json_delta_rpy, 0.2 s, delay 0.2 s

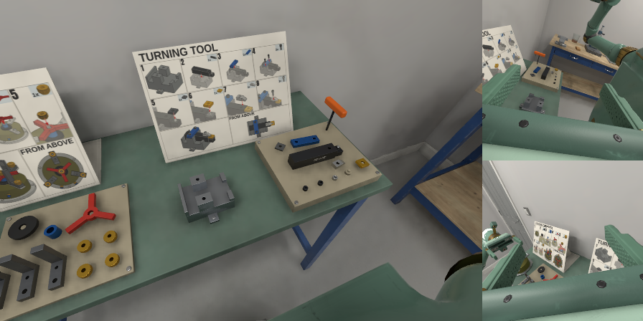R 403 -172 526, 68 72 -13, 72 -69 -3, 110. L 393 228 355, 5 -100 -7, -99 -5 12, 110. Base. Head -21 50. Camera 128 -28 488, 60 -23 -76, -36 -93 0

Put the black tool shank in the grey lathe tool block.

{"right": {"position": {"x": 4.3, "y": -24.4, "z": -1.3}, "rotation": {"roll": -5.5, "pitch": 3.9, "yaw": 4.8}, "grip": 0.96}}
